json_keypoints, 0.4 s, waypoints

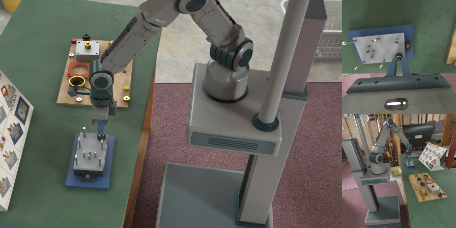R 440 243 91, 1 0 -100, 9 -100 0, 13. Base. Camera 194 1416 1286, 2 -73 -68, -99 -10 8
{"arm": {"points": [439.1, 242.5, 211.0, 438.6, 259.2, 91.0, 441.5, 225.9, 91.0]}, "base": [0.0, 0.0, 0.000]}

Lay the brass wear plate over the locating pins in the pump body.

{"arm": {"points": [444.7, 216.3, 236.7, 442.4, 253.6, 116.9, 448.8, 180.5, 116.6]}, "base": [-0.2, 0.0, 0.000]}
